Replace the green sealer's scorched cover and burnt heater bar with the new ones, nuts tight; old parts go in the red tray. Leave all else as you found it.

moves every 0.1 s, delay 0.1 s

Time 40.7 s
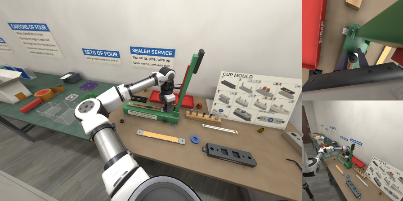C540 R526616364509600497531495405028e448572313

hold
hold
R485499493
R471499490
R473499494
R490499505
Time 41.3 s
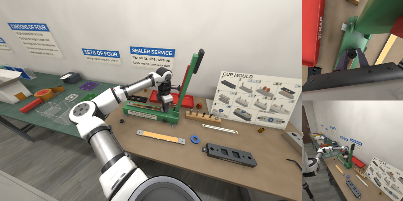C540 R522616362509600499531496405029e443573309

R512500512e513495512
R527501511
R524501506
R510501496
R488500489
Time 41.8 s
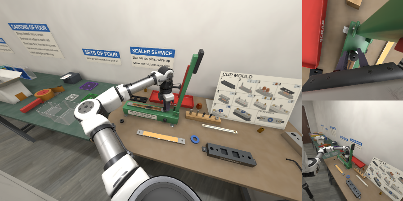C540 R525616365509600497531495405028e448572313

R473499489
R477500496e484501485
R491500505e497499497
R512500512e512495511
R527500511
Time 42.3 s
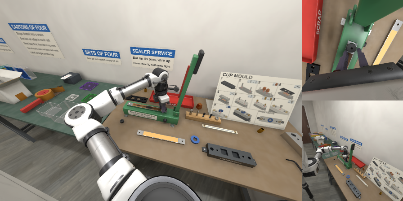C540 R518616362509600498531495405028e443574308

R523501505
R508501495
R488500488
R474499489
R477500496
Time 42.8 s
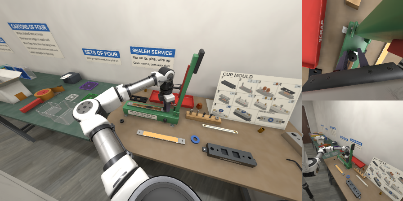C540 R525616363509600498531495405029e446572311

R491500505
R512500512
R527500511e521494519
R523501505
R509501495
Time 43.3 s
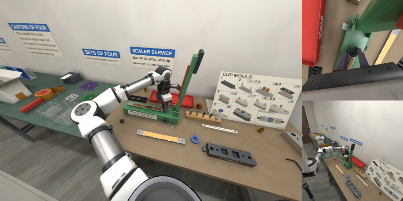C540 R523615364509600497530495405029e447573312

R488500488
R473499489
R477499496
R490500505500501501500
R505501507501500505500
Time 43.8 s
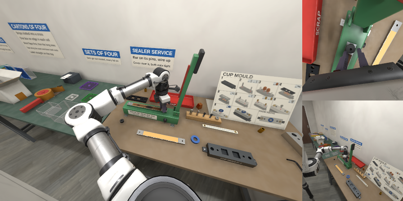C540 R518615361509600498531495405028e443573308

R513502503502500508472e516484513
R512501501502500507500e514487511
Re507493505
hold
R500501501500496500500
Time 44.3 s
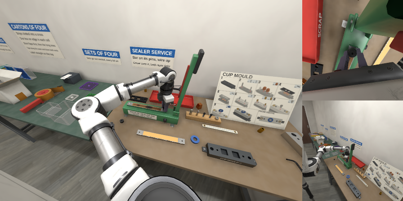C540 R521616363500600500531500405025e447569312

R500501501499475500500
R500500501499452500500e500492498
R500498501499440500500
R500496501499442501500e500487497
R500496502499463500500e501489498
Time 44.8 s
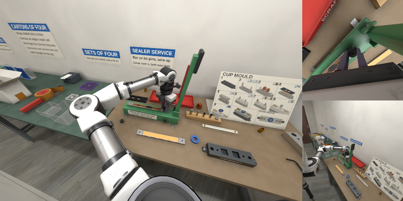C540 R521615363500600500569500428024e447566312

R500498502500485500500e500495499
hold
hold
R499495502
R498491501
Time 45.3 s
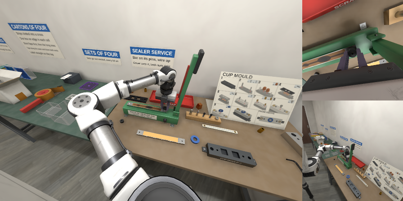C540 R521615363500600499594500465024e448564311

R492487500
R483486496
R470487493e481495479
R458491490e474498471
R449498487e469503464
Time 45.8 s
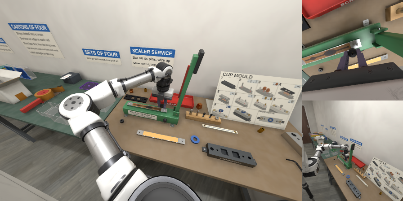C540 R514609361500600500594500465024e443562306

R444506486500500500500e467509459
R445516486e470513459
R450526487500500500500
R458536489
R465542491
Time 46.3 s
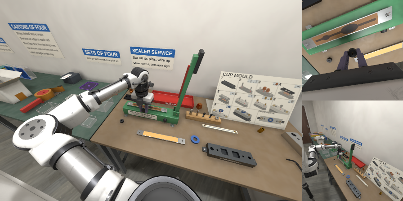C540 R487614354500600500594500465024e428567286

R474540493e488520478
R482534495e492514484
R491524497
R497517499
R500509500
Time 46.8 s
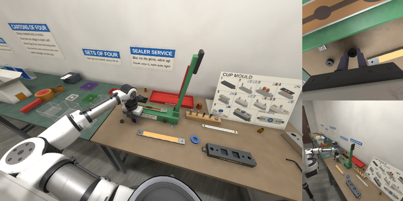C540 R474633350500600500594499465024e423578276

R500504500
hold
R500503500500500500500
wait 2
R500503500500500500517
hold
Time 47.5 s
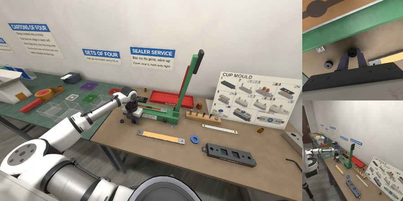C540 R474635350500600500594500465024e423579276

hold
hold
hold
hold
hold
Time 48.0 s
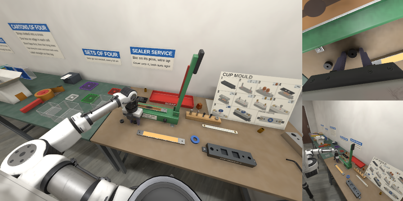C540 R474636350500600500594500465041e423579276

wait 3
R500495500
R500490501
R501481502500504500500
R502473504500509500505
R504467507500520500500e505482509
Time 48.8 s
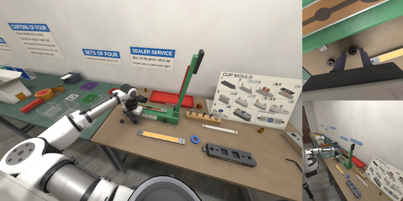C540 R475630351500600500592500461041e423578276

R506463511501531500500
R508463516501542500500
R511466521501549500500e512491524
R514474526502553500500e516494530
R516483529502553500500e517496530
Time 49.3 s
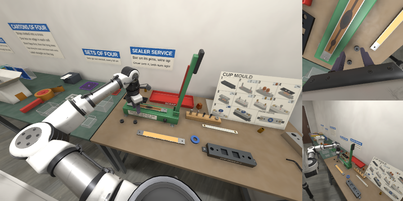C540 R478613357500600500555500416046e427570284

R516494528501547500500e518501530
R515501526501538500500e515504524
R510505518501526500500
R505505510501515500500
R502504504501507500500
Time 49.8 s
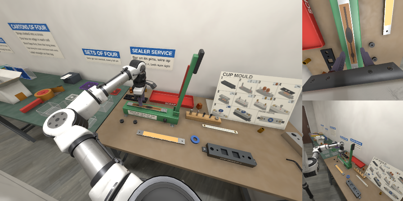C540 R485609371500600499480499402046e435571298

hold
hold
hold
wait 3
R500503500
R500507500
